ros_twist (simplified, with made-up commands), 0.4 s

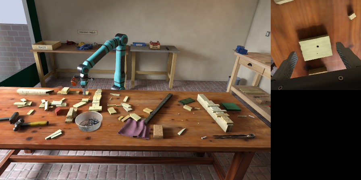R 417 -281 798, 0 0 -100, 100 7 0, 86. Base. Camera 1891 183 1543, -90 1 -44, 0 100 4

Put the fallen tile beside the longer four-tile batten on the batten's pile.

twist: {linear: {x: 0.002, y: 0.001, z: -0.018}, angular: {x: 0.00, y: 0.00, z: 0.00}}
gripper: {position: 0.086}
cmd_vel: {linear: {x: 0.000, y: 0.000}, angular: {z: 0.000}}
